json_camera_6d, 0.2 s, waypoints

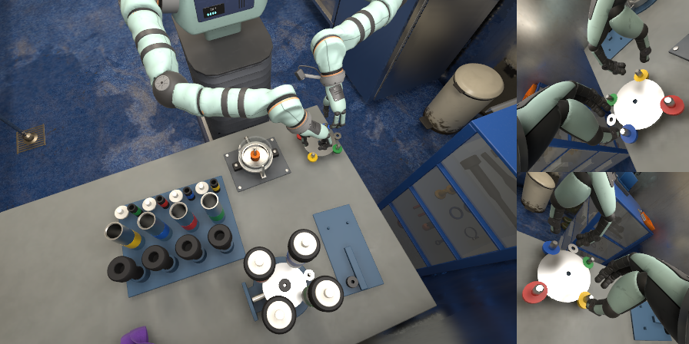R 156 -79 807, 2 42 91, 99 14 -9, 27, tips 12 20 104, 20 59 105, 6 60 105. L 212 -154 840, 2 43 90, -45 -80 39, 27, tips 12 -19 105, 20 -59 105, 5 -59 106. Base. Camera 1578, -2 -42 -91
{"right": {"position": [0.156, -0.079, 0.807], "rotation": [0.166, -0.896, 0.412, 0.986, 0.141, -0.091], "gripper": 0.027, "thumb": [0.012, 0.020, 0.104], "index": [0.020, 0.059, 0.105], "middle": [0.006, 0.060, 0.105]}, "left": {"position": [0.212, -0.154, 0.840], "rotation": [-0.893, 0.413, -0.176, -0.449, -0.804, 0.391], "gripper": 0.027, "thumb": [0.012, -0.019, 0.105], "index": [0.020, -0.059, 0.105], "middle": [0.005, -0.059, 0.106]}, "base": [0.000, 0.000, 0.000]}

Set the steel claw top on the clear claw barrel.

{"right": {"position": [0.158, -0.074, 0.806], "rotation": [0.070, -0.906, 0.418, 0.997, 0.055, -0.050], "gripper": 0.027, "thumb": [0.012, 0.020, 0.104], "index": [0.020, 0.060, 0.105], "middle": [0.006, 0.059, 0.105]}, "left": {"position": [0.210, -0.159, 0.844], "rotation": [-0.851, 0.482, -0.209, -0.525, -0.765, 0.373], "gripper": 0.028, "thumb": [0.012, -0.019, 0.105], "index": [0.020, -0.059, 0.105], "middle": [0.005, -0.059, 0.106]}, "base": [0.000, 0.000, 0.000]}
